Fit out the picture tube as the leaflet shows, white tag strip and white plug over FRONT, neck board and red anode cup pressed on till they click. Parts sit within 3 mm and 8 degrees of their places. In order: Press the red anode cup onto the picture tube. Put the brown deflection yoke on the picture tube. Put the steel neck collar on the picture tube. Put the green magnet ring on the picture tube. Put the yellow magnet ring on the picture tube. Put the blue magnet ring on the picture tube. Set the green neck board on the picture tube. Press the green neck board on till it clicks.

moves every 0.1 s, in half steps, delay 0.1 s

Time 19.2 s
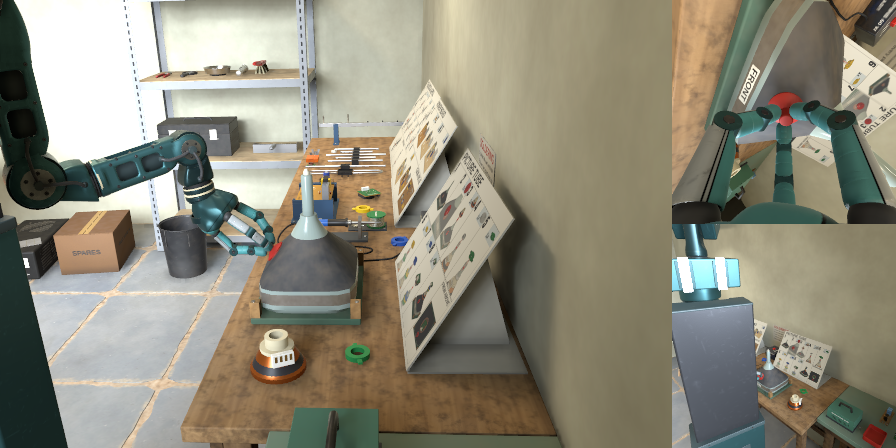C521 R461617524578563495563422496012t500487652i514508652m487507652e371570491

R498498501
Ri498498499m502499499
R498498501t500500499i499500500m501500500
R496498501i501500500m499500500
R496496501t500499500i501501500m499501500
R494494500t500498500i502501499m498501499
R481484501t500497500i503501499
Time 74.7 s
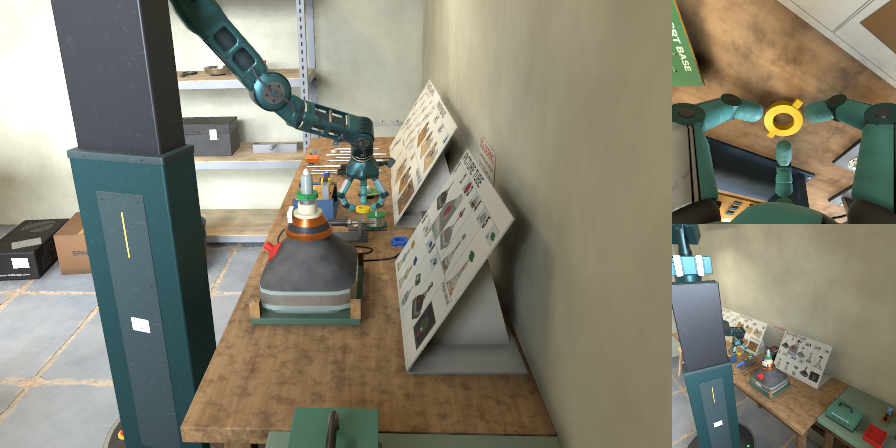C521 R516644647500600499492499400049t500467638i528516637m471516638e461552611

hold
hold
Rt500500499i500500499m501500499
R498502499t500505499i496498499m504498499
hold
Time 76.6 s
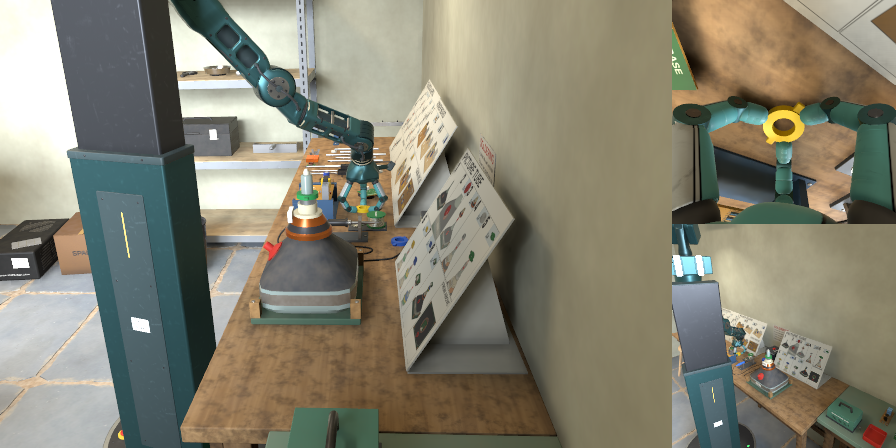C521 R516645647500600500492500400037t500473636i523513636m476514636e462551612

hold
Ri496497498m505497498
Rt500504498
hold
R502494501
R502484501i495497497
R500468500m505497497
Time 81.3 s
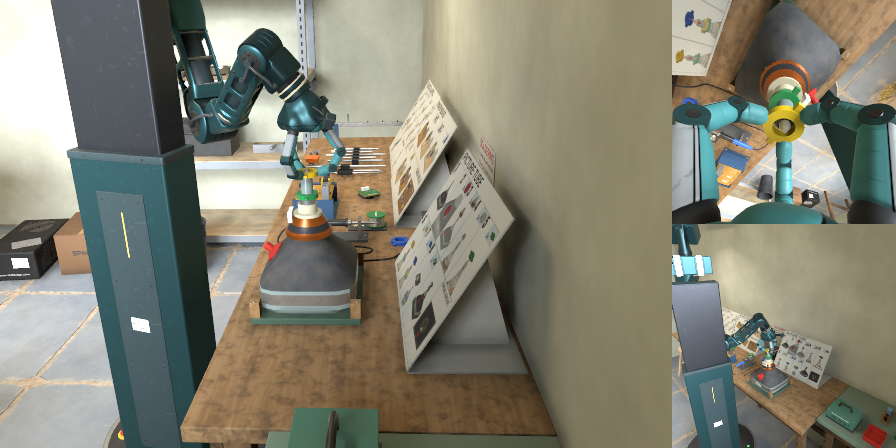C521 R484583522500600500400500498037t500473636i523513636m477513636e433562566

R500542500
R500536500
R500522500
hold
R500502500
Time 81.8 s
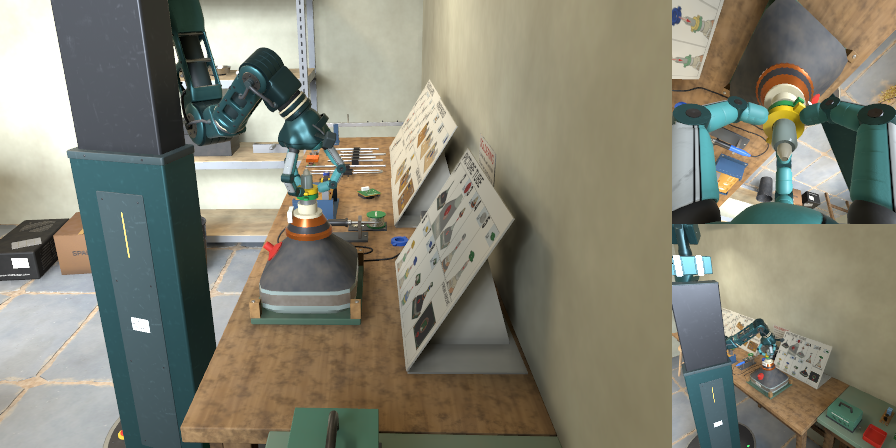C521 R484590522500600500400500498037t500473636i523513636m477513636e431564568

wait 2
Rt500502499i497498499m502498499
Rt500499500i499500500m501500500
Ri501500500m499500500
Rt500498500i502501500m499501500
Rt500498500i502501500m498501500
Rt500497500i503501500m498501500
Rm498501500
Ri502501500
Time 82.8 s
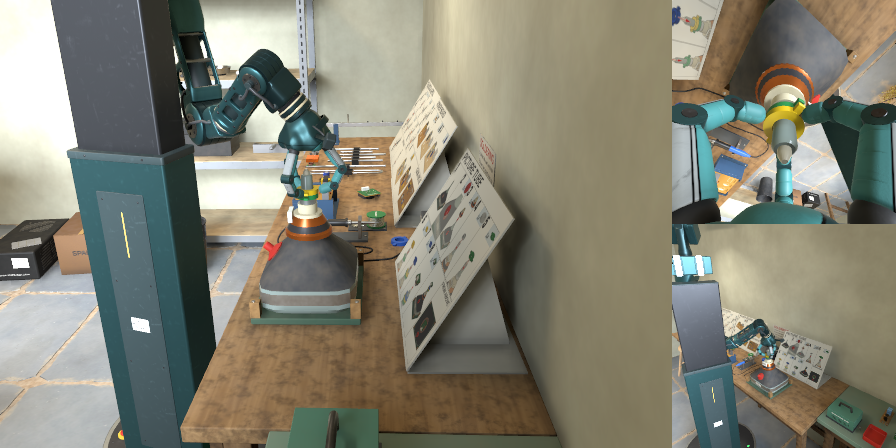C521 R484591522500600500400500498043t500470636i525515636m474515636e431564569

R500498500
R500496500
R500484500
R500466500
R500444500m499500500
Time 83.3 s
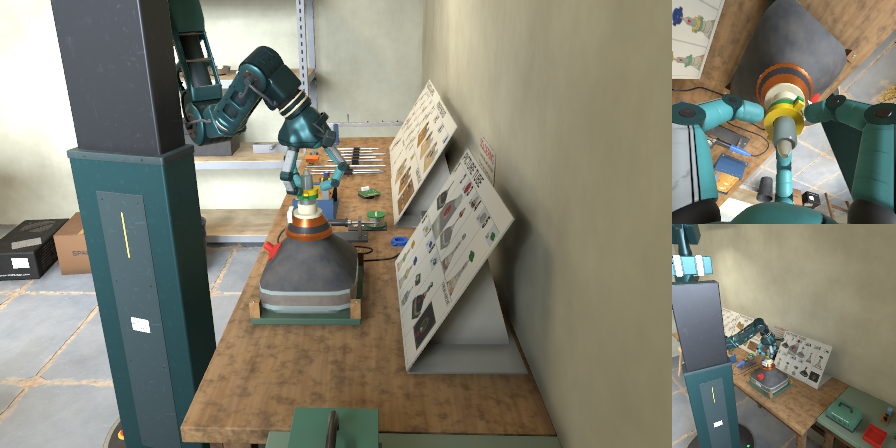C521 R484587522500600500400500498046t500469636i527516636m473516636e431563567

R500428500
R500438500
R500468500
hold
hold
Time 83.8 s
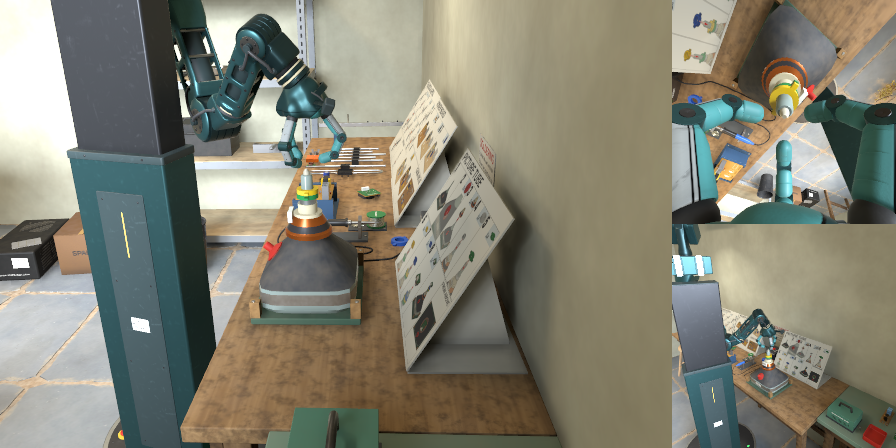C521 R484576522500600500400500498046t500468636i527516636m472516636e435560563

R522492509499490502500t500502500i498499500m502499500
R546486520497480503500t500507500i493496500m507496500
R562496537495474503500t500510500i490494500m510494500
R567514556498468501500t500512500i490494500m510494500
R571528569500462500500t500509500i490494500m510494500
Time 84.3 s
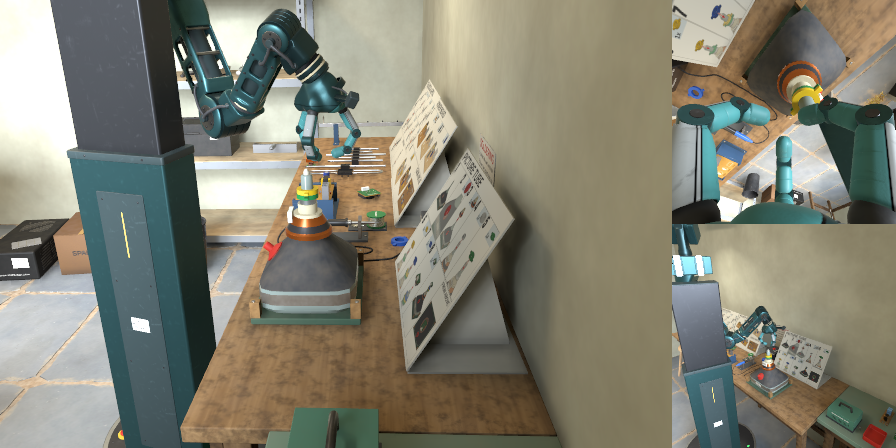C521 R495575530498600497402498480026t500479636i518511636m481511636e442558564

R569536575500460500500t500508500i491495500m510494500
R562544577500456500500t500508500i496497500m504497500
R560550579500454500500t500502500i496498500m504498500
R558552578501452498500t500503500
R556554577502452499500t500504496i491495494m509495494
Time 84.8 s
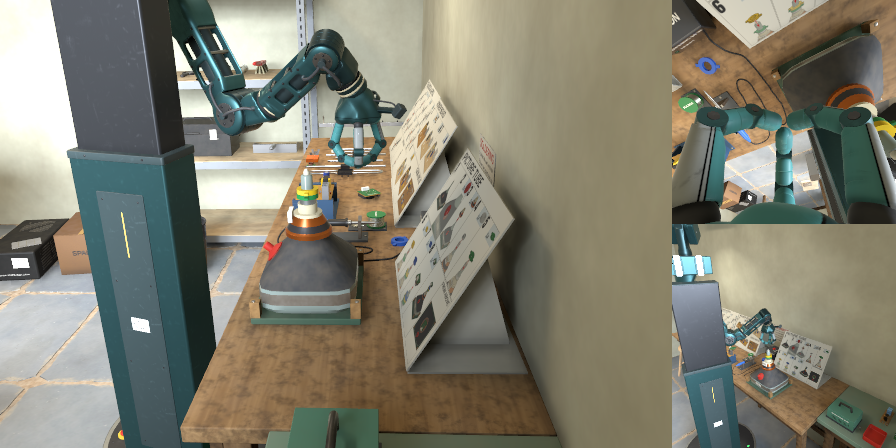C521 R512587550499600497418497443007t500488636i510506637m490506637e448559572

R553556579502454499500t500501500i499499500m501499500
R552558578502454499500t500500501
R552558578502456499500
R550558578502460499500
R550556576502464499500
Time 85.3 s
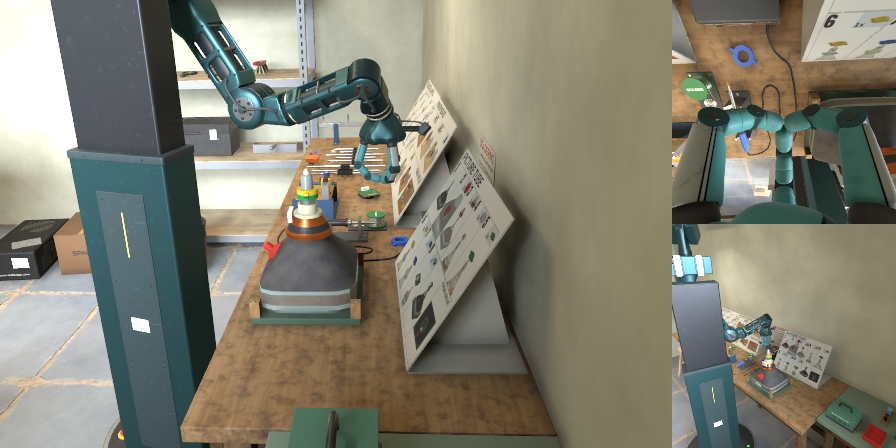C521 R524601569500600498445498417003t500490636i508505637m492505637e453557577

R547556573502468501500
R541548565502474501500
R532540552502480499500
R519522529502488499500
R505506510
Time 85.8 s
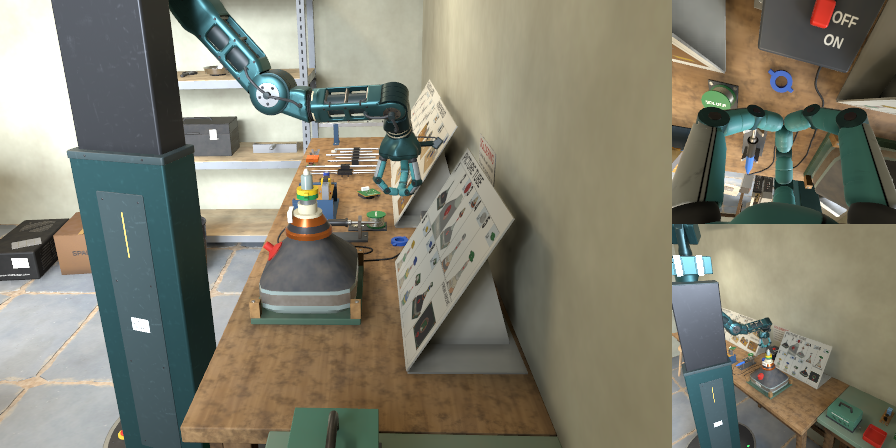C521 R535614586499600499468499405003t500490636i508505637m492505637e465550583

hold
hold
hold
hold
R500506500
R500518500e500518500
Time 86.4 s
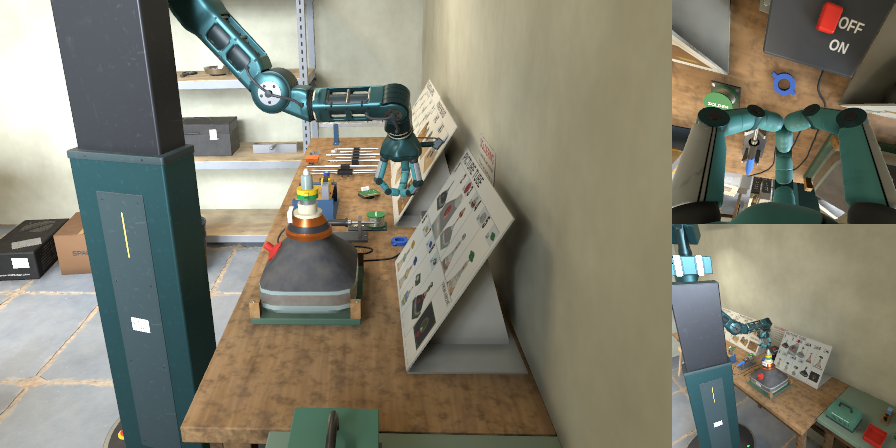C521 R535614586500600500468500405003t500490636i508505637m492505637e465550583

R500534500e498538499
R500546500e498548499
R500550500e500546500
R500550500e500544500
R500540500e498544501
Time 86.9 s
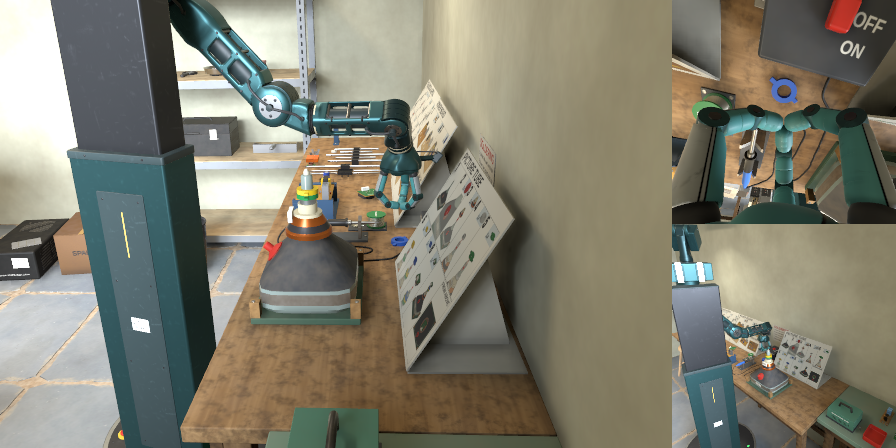C521 R535623586500600500468500405003t500490636i508505637m492505637e465558583

R500522500e498534501
hold
hold
hold
hold
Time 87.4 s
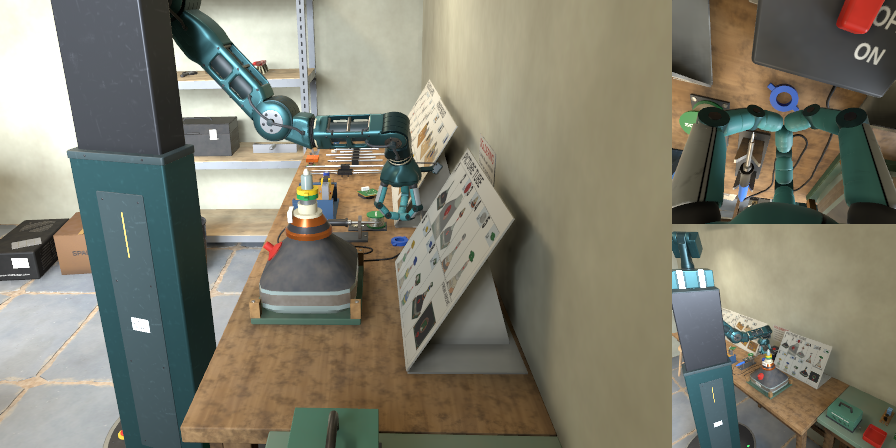C521 R535629586500600500468500405003t500490636i508505637m492505637e465565583

hold
R500516500
R498532499
R498544499
R500546500
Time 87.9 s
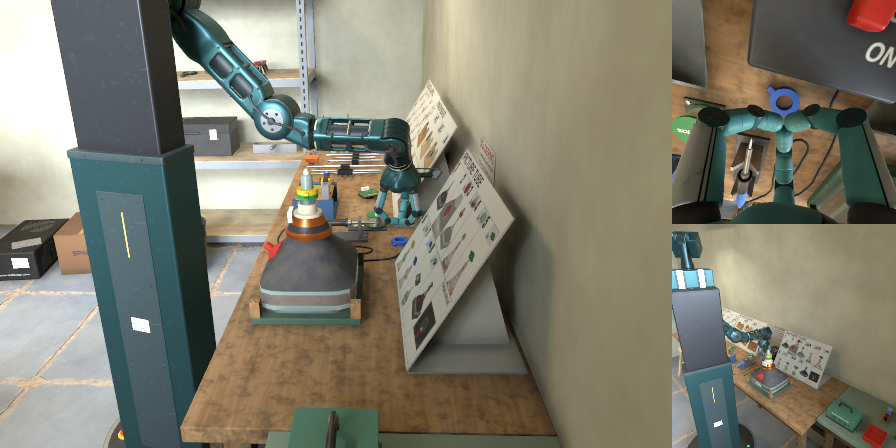C521 R535635586499600500468500405003t500490636i508505637m492505637e466564583

R500542500
R500536500
R500526500
R500516500
R495508503
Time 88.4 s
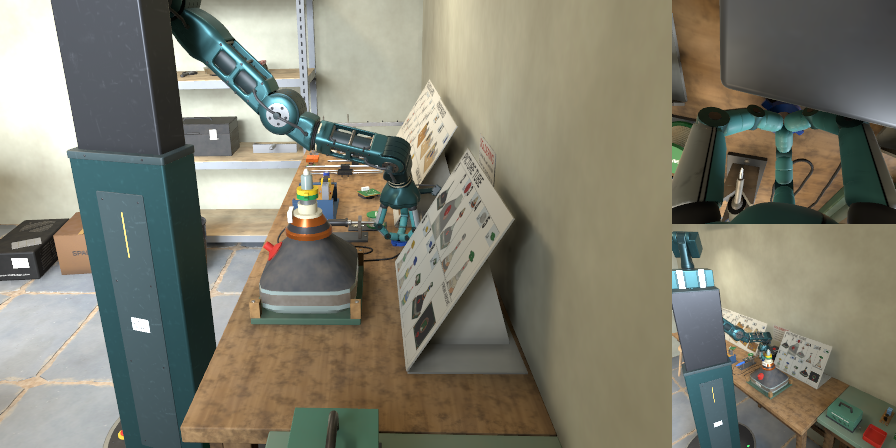C521 R535643586499600500468500405003t500490636i508505636m492505636e469561582

R490504505
R483504509500500500500
R475504513i501501500m499501500
R471504514
R471504514t500499501m498501501
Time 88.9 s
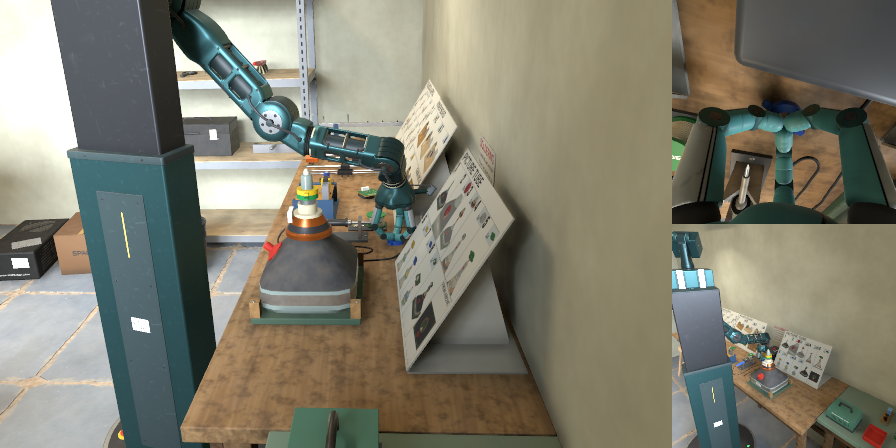C521 R531643588500600500468500405003t500490636i509505636m492505635e463567584

R476504511i501501501
R483502507
R491496503m498501502
R495492503t500499501
R498492501
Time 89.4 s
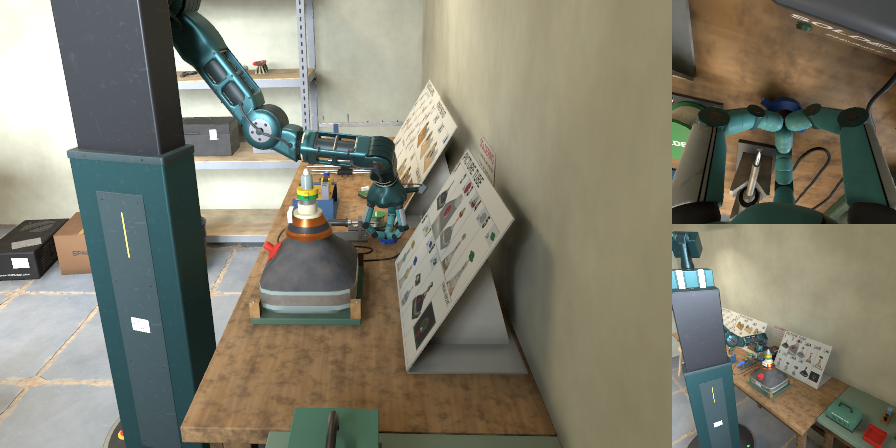C521 R527642590500600500468500405005t500489637i510506637m490506637e458570585

Ri499500500m501500500
hold
hold
R500482500t500495500i505503500m496503500
R502464499500498500500t500489500i510506500m491505500
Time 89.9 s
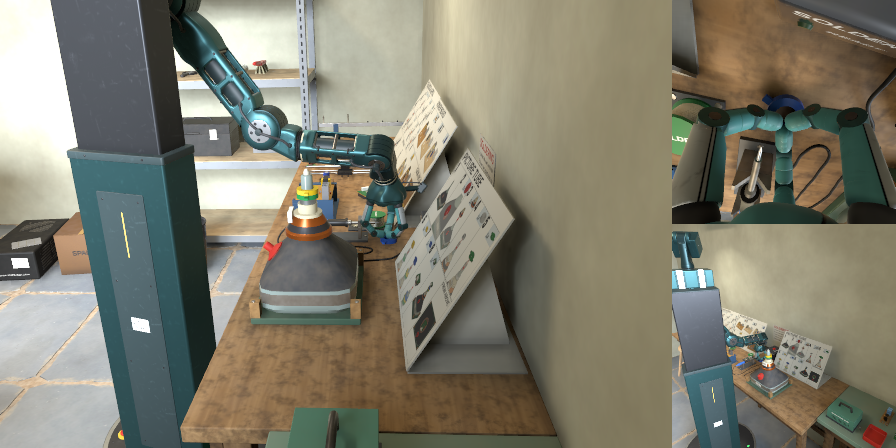C521 R527640590500600500468500405007t500488637i510506637m490506637e458571585

R505454497500486500500t500485500i514508500m486508500
R508452494500472500500t500483501i515509501m485509500
R506460495500466500500m488507501
R502474501500468500500
R499486502500480500500
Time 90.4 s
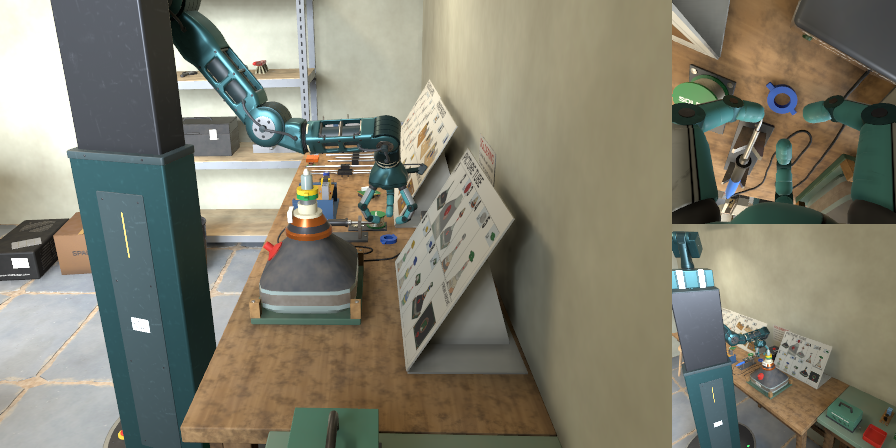C521 R528630589501600500489500401048t500467638i528516638m472516638e461568584

hold
hold
hold
R500520500499496502500
R501540502499492502500
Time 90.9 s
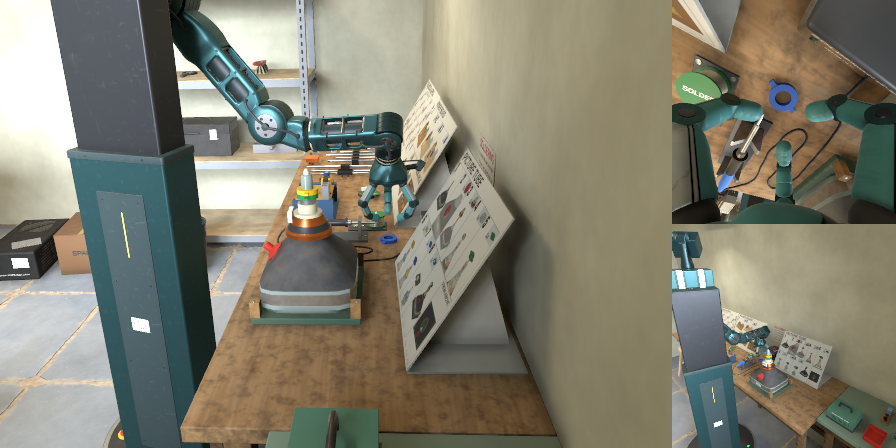C521 R528631589500600500493500400050t500467638i528516638m471517638e463567584

R501550502500492500500
R501548502500494500500
R499544502
R499538502
R500526500
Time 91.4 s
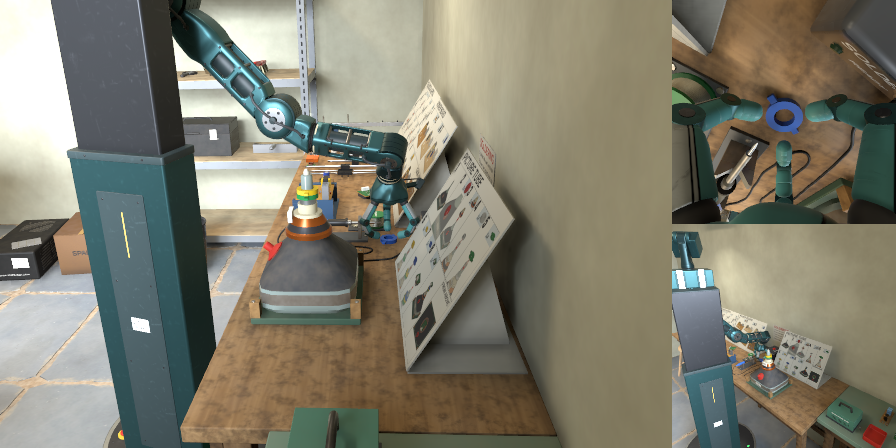C521 R528642590499600500498500400050t500467638i528516638m471517638e466564584

R500516500
hold
hold
Rt500503499i498499499m503498499
Rt500505499i496498499m505497499
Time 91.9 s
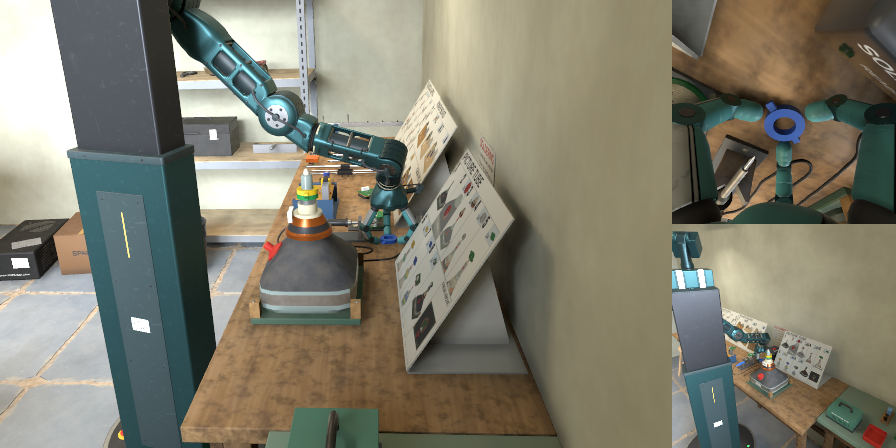C521 R529645590500600500498500400048t500468637i528516637m471517637e468562584

hold
Ri495497500m505497500
Rt500503500m505497500
Ri499500500m501500500
Rt500504499i497498498m503498498
R500502500t500506497i494497496m506497496
Ri493496496
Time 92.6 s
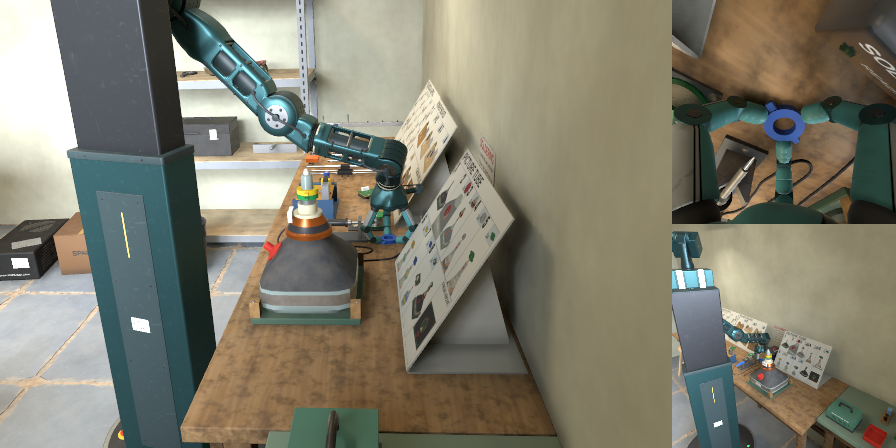C521 R528645590500600500498500400038t500473637i524514637m476514637e468562584

hold
hold
R500490500
R500478500
R500462500
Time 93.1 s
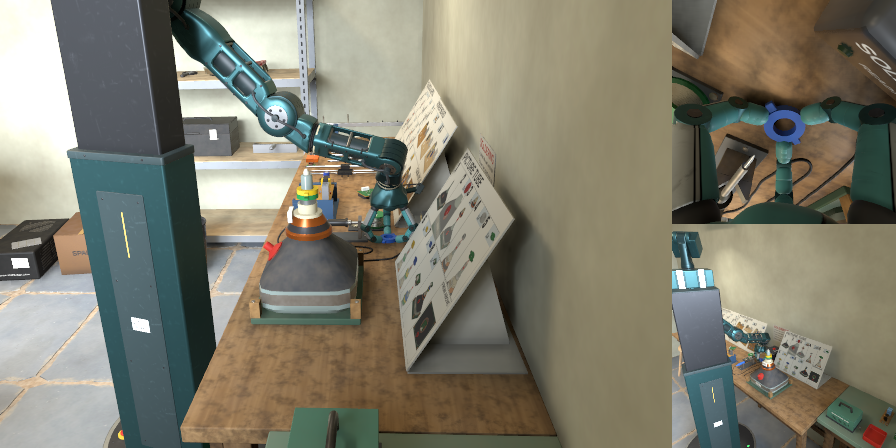C521 R529643590500600500498500400037t500474636i524514636m477514636e467564584

R500446500
R500424500
R500410500
R500408500
R500420500
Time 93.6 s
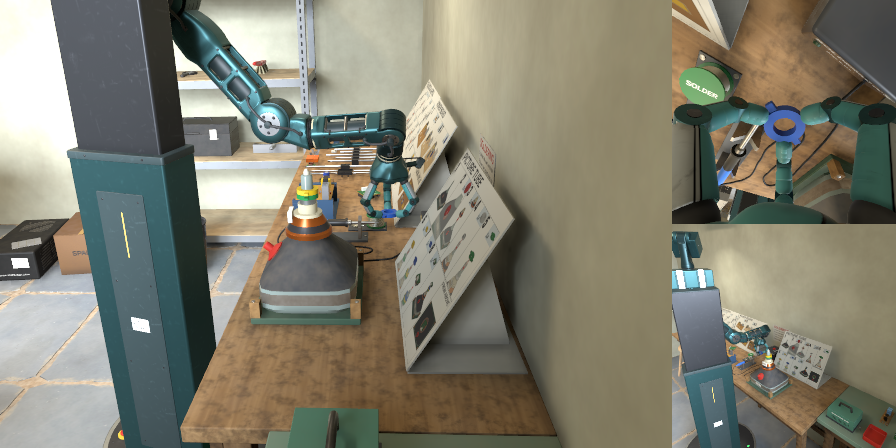C521 R529625590500600499498499400037t500474636i524514636m477514636e463567584

R500452500
R500484500
hold
hold
R500494500
R500482500e500482500
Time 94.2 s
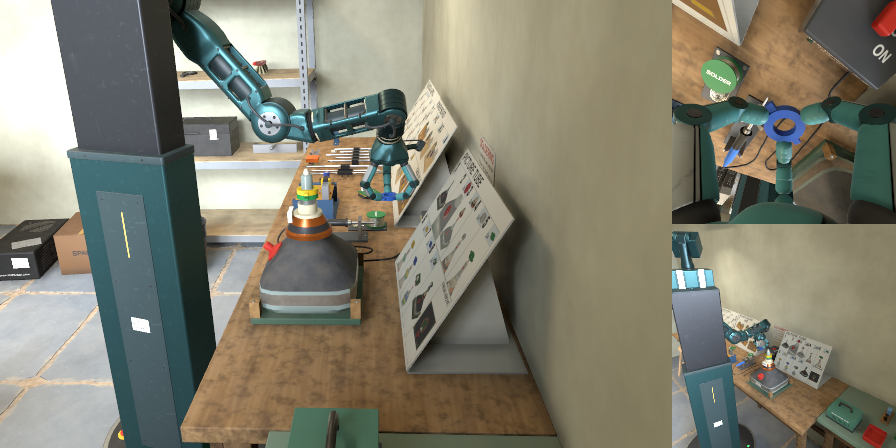C521 R528617590499600500498500400037t500474636i524514636m477514636e464566584

R500468500e500466500
R500464500e500458500
R500472500e500468500
R500486500
hold
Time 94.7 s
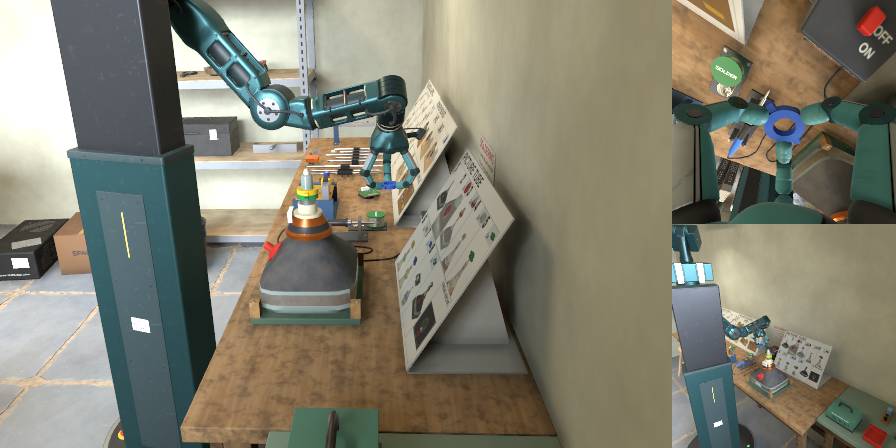C521 R528610590500600500498500400037t500474636i524514636m477514636e464559584

hold
R492502493486478485500
R484506485471456472500
R474510475462442466500
R473510465458438464500
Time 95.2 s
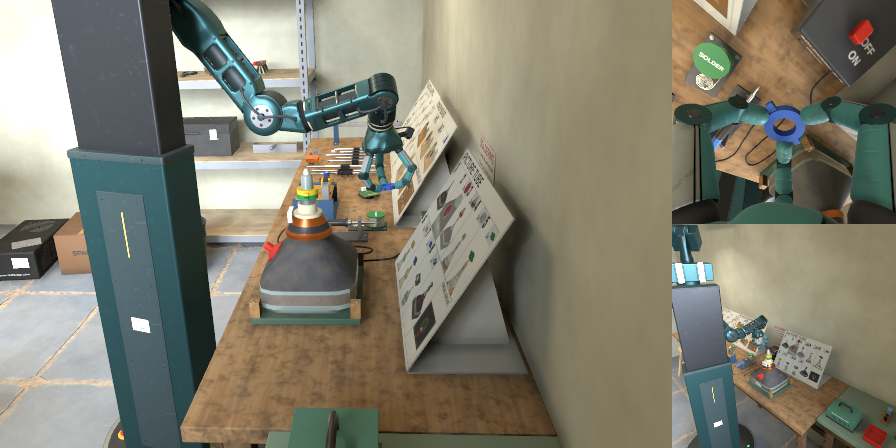C521 R526611586518597485522481404037t500474636i524514636m477514636e456565588

R473508458458436466500
R474504455459434469500
R473496452460430473500
R471488450459428477500
R473478452457428483500
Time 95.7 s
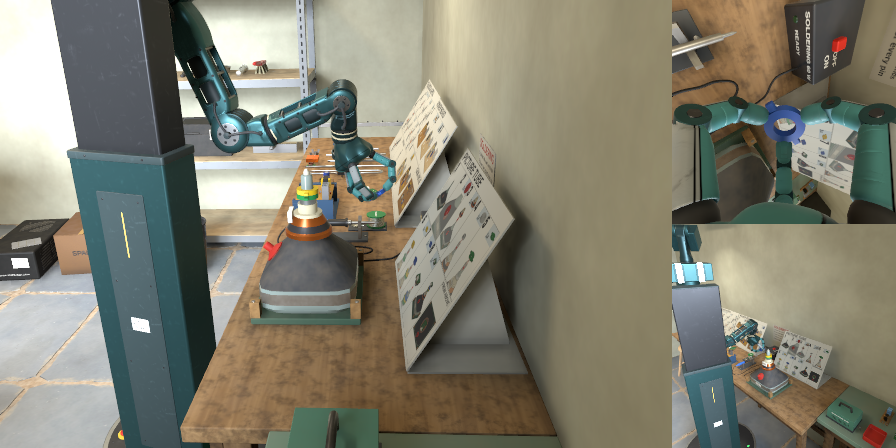C521 R521611575554581476557444440037t500474636i524514636m477514636e440573590

R475470453458428487500
R476462455458426494500i494498497m506498497
R477456458457426497500
R477452460456428501500
R479446460457428506500
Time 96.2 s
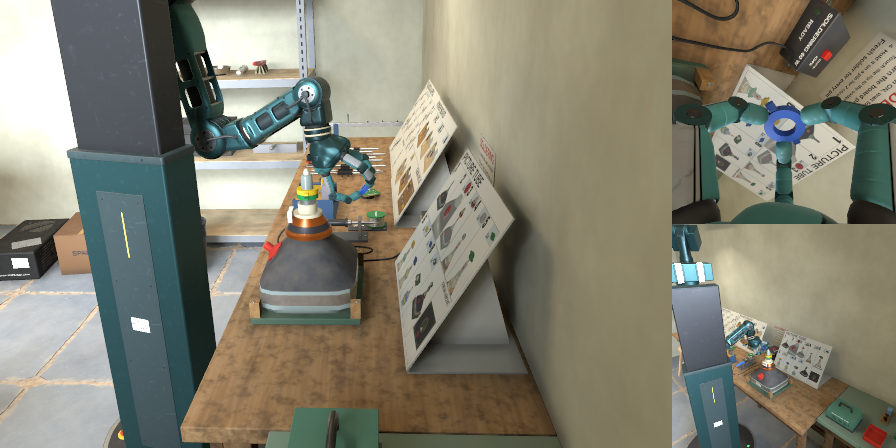C521 R515601563572568491569428510037t500474636i524514636m477513636e428576589

R477442460457428510500
R475440457456428514500
R472442454457428518500
R468442448458428523500i494498497m506498497
R461446442461430526500i494498497m506498497
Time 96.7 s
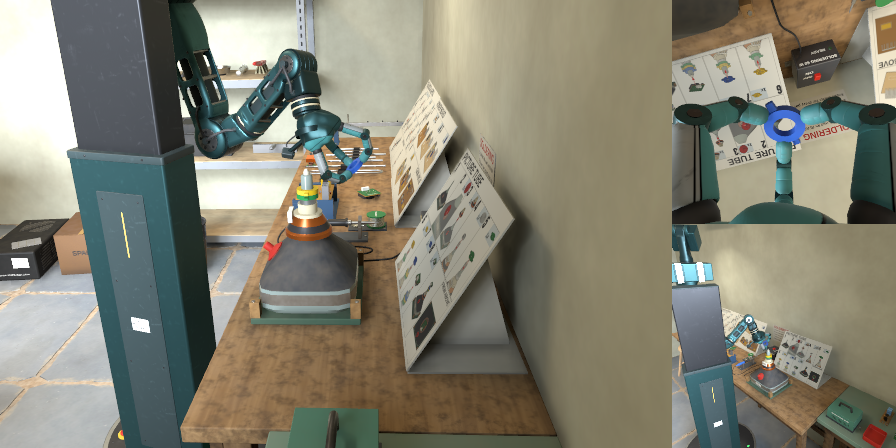C521 R508586552564576509547452574037t500474636i524514636m477513636e432574584

R454450438462430528500i494498497m506498497
R449454432463430533500t500505497i494498497m506498497
R446458429466430538500i494498498m506498498
R446468431469432541500i494498498m506498498
R446480438470434543500i494498498m506498498
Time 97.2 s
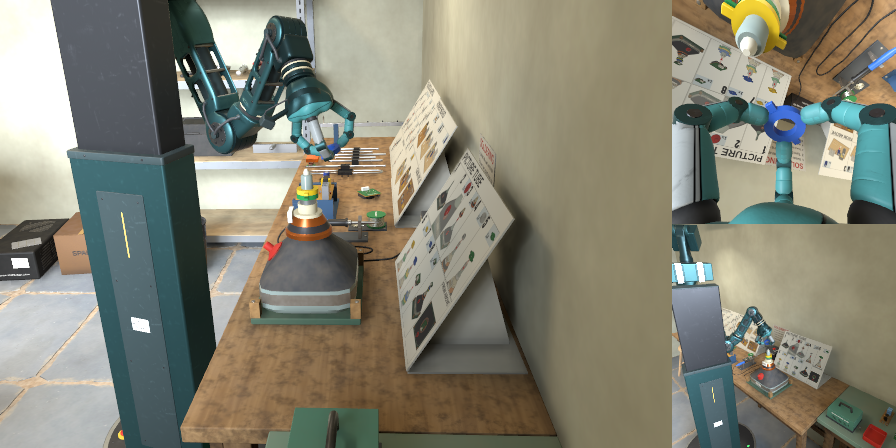C521 R493573532527596511492491599037t500474636i524514636m477514636e443568569

R452500446473436542500i493498497m507498497
R461516455476444537500i493498497m507498497
R477514472485466523500i493498497m507498497
R490506491i493498497m507498497
Ri493498497m507498497
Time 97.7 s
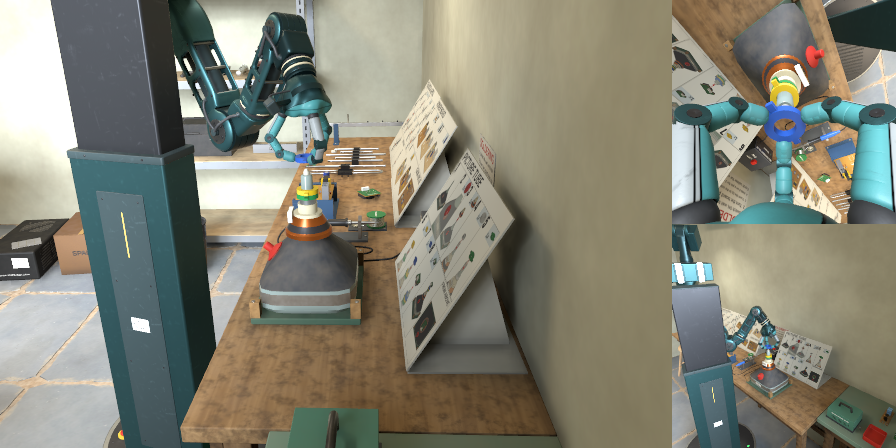C521 R484575522500600500456500590037t500474636i524514636m477514636e443566567

Ri493498497m507498497
R500502500i493498497m507498497
R500510500i493498497m507498497
R500520500i493498497m507498497
R499524502i493498497m507498497
R499524502i493498497m507498497
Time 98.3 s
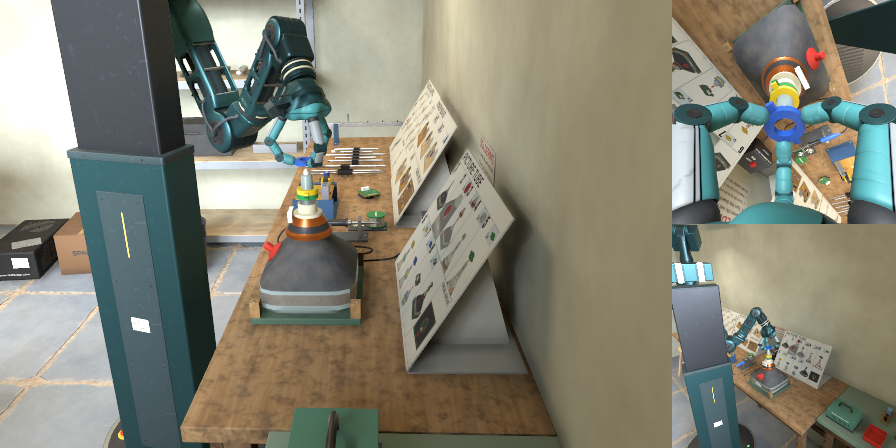C521 R484578522500600500456500590037t500474636i524514636m477514636e441568568

R500522500t500504498i493498497m507498497
R500520500i493498497m507498497
R500518500i493498497m507498497
R500518500i493498497m507498497
R500522500i493498497m507498497
